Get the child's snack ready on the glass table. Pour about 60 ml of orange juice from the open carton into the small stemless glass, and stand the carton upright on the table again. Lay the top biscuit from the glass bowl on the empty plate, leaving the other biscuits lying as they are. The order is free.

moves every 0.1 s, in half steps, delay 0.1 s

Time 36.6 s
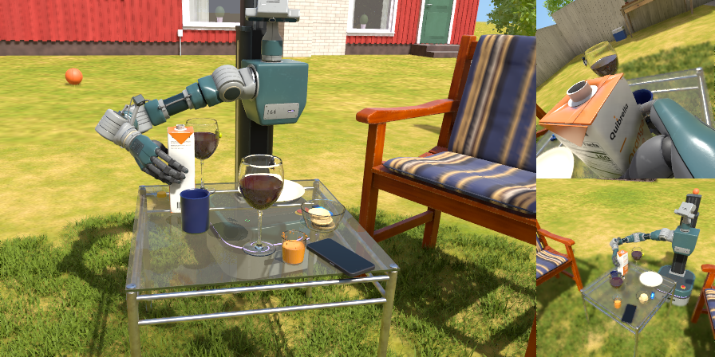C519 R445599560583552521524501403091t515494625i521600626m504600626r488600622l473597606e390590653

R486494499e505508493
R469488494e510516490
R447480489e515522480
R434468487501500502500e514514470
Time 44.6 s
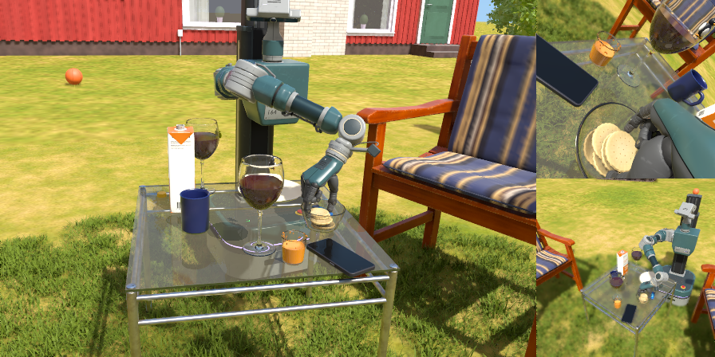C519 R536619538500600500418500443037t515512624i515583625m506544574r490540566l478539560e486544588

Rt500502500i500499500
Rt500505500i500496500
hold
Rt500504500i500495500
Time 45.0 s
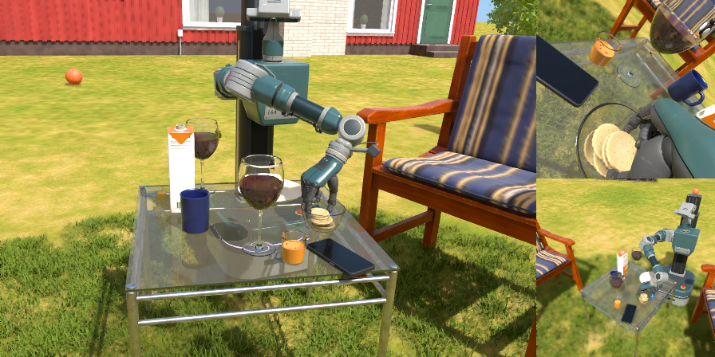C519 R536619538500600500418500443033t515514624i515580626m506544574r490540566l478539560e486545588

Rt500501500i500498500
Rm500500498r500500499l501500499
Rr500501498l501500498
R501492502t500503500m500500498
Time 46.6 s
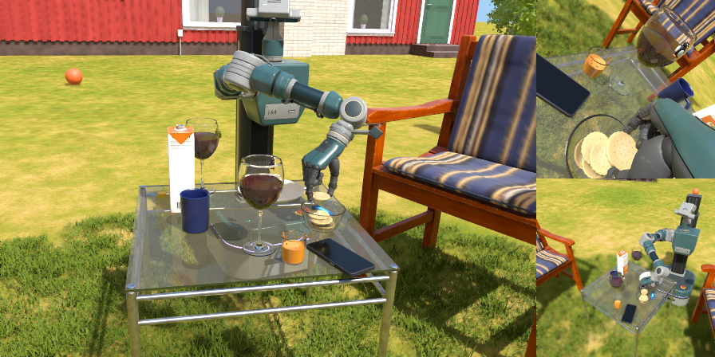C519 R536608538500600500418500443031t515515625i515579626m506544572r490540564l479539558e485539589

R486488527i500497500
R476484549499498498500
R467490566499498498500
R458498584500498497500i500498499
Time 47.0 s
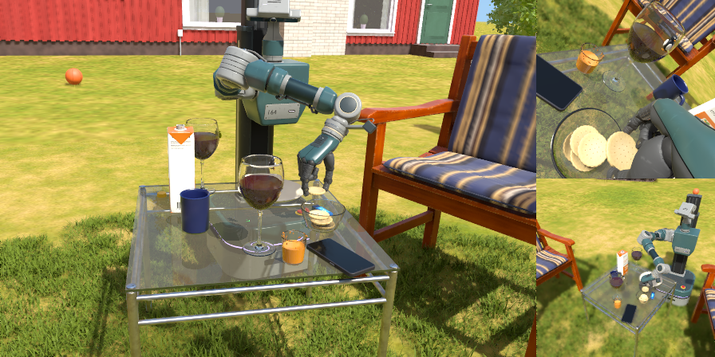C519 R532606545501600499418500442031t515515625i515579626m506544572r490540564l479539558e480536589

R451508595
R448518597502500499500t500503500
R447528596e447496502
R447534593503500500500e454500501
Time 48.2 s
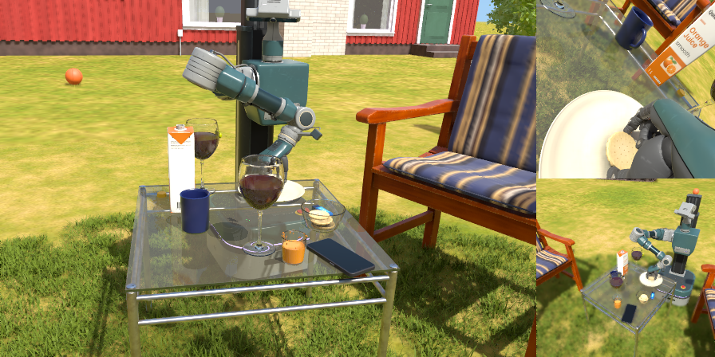C519 R506623590500600500418500443030t515516625i515579625m506544572r490540564l479539558e457537588

hold
hold
Rt500501500i500499500
Rt500501500i500501500
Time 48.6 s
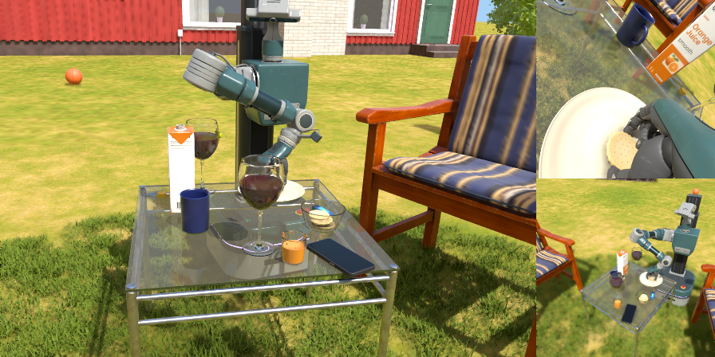C519 R506624590500600500418500443030t515516625i515579625m506544572r490540564l479539558e457539587

Rt500499500
Rt500498500i500502500
Rt500497500i500503500
Rt500496500i500503500
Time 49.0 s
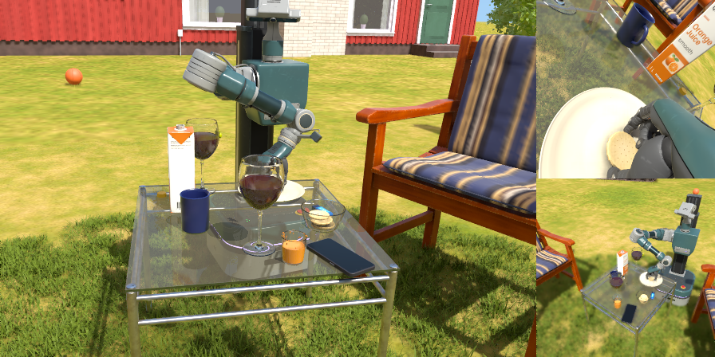C519 R506624590500600500418500443031t515516625i515580625m506544572r490540564l479539558e457539588

Rt500488500i500510500m500500501r500500501l500500501
Rt500481499i500516500m500500502r500500502
Rt500480499i500516500
Rt501486498i501511499l500500501
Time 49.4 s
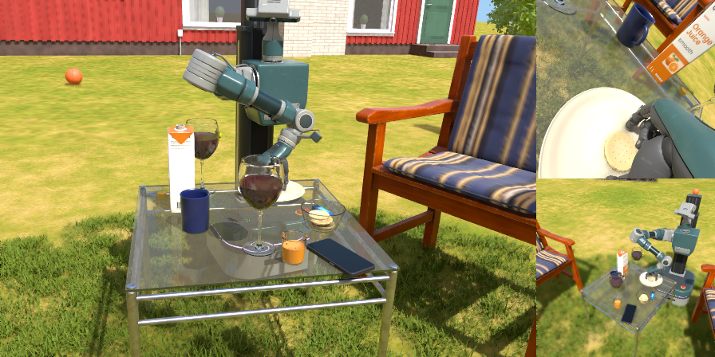C519 R506624590500600500418500443052t515502624i515593625m506544573r490540565l479539559e457539587

Rt500499500m500500501
Rt500505501i500498501
Rt500521502i500481503m500500499r500500499l500500499
Rt501534500i501466501m500500497r500500497l501500497
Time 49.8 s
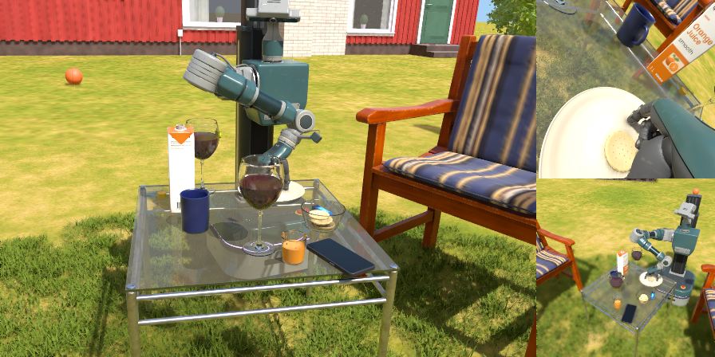C519 R506625590500600500418500443059t515498624i515599625m506544574r490540566l479539559e458539587

Rt503544494i503456495
R501504502t502530494i503467493m500500497r500500497l501501497
Rt502533490i503464489m500500497r500500497l501501497
Rt501521495i501479494m500500497
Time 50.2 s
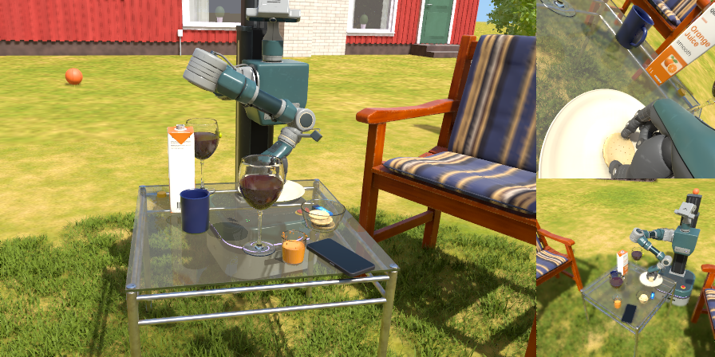C519 R506624590500600500418500443019t515523624i517572626m506544570r490540562l479540556e458538588

R500502503t501512497i501489497m500500497r500500497l500500498
R499490506500500500500t501502500i501499500m500500497l500500498
R498470507496500498500t500499500i500501500m500500497r500501498
R496446514491500495500t500499500m500500501r500501501l500500501
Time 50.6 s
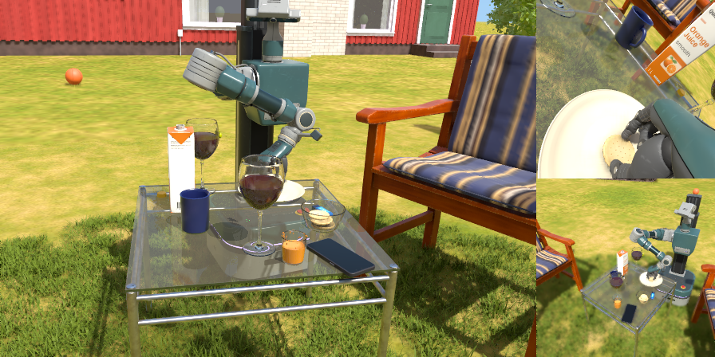C519 R506622590500600500418500443017t515525624i516570625m506544566r490540559l479540553e457538588

R491430523485500492500t499494500i499506500m500500504r500500503l500500503e474456516
R486422533477500488500t500495500i500502500m500500506r500499504l500499504e477444522
R484422537474500488500t500493500i500506500m500500506e484428531
R485430536475500489500t500490500i500509500m500500505r500500502e490432532
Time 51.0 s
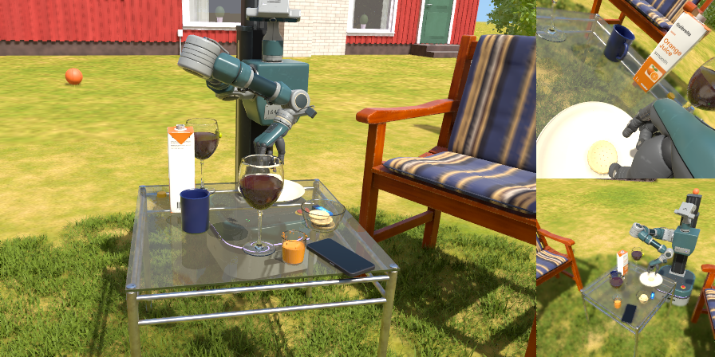C519 R504608595507599487418498443024t515520624i515574625m506544571r491540562l479539556e453529591

R487446529480500491500t500485500i500514500m500500502r500500502l500500502e493448526
R491460520485500494500t500484500i500515500m500500501e495462519
R495476512492500496500r500500502e497472515
R499490506496500498500l500500502
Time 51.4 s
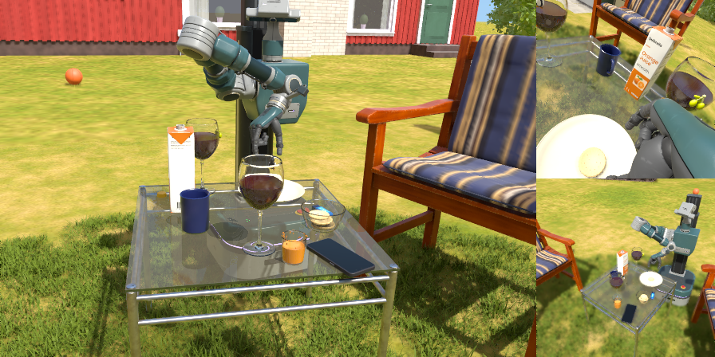C519 R502598599513596474418495444048t515504625i515590626m506544574r491540564l478539558e452518596

R500498503r500500502
hold
hold
hold
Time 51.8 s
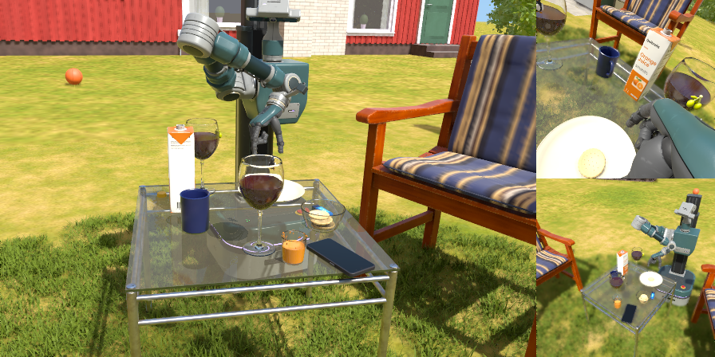C519 R501597599513595473418496444053t515500624i515593626m506544574r491540566l478539560e452516597

hold
hold
hold
hold
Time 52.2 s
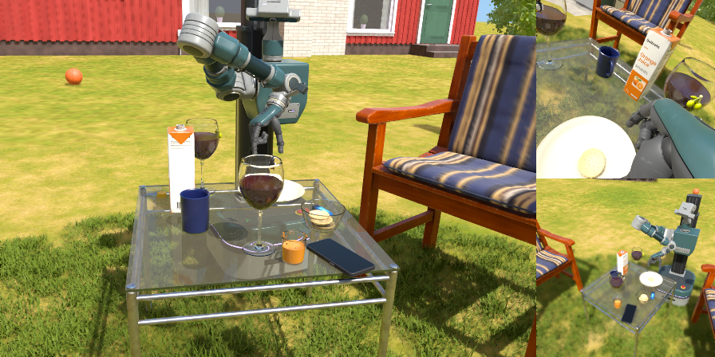C519 R501597599513595473418496444053t515500624i515593626m506544574r491540566l478539560e452516597

hold
hold
hold
hold
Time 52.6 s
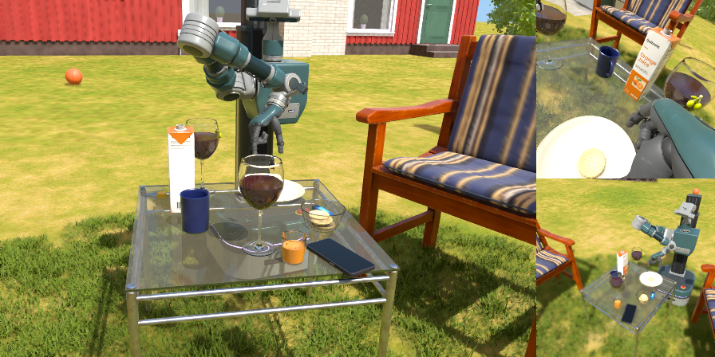C519 R501597599513595473418496444053t515500624i515593626m506544574r491540566l478539560e452516597

hold
hold
hold
hold
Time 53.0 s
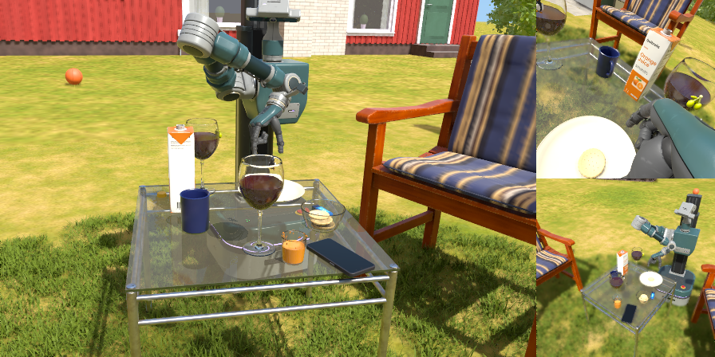C519 R501597599513595473418496444053t515500624i515593626m506544574r491540566l478539560e452516597

done
